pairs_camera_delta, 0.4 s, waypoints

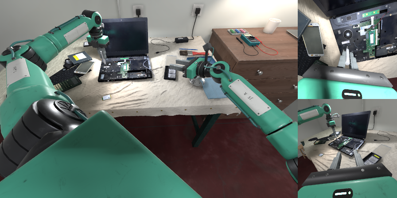R 127 -168 656, -72 -32 62, 67 -56 49, 40. L -279 -261 834, 2 66 75, 96 21 -21, 12. Camera 578, 0 -65 -76

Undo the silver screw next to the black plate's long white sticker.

R: position x=+0 y=+0 z=+0 | L: position x=+0 y=+3 z=+1 rotation rx=-0.1 ry=-6.3 rz=-7.4 grip=-11
